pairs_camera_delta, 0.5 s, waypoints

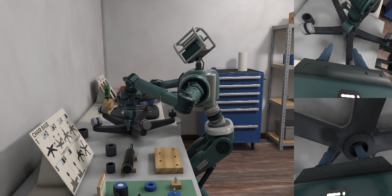R -105 190 1775, 1 98 19, 34 -18 92, 64. L -102 39 1559, -13 61 78, 98 -6 20, 60. Base. Camera 1326, -3 -98 -20

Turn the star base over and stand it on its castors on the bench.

R: position x=+0 y=-1 z=+0 rotation rx=-0.1 ry=+0.1 rz=-0.4 grip=-63 | base forward=+0 left=+0 turn_left=+0.0
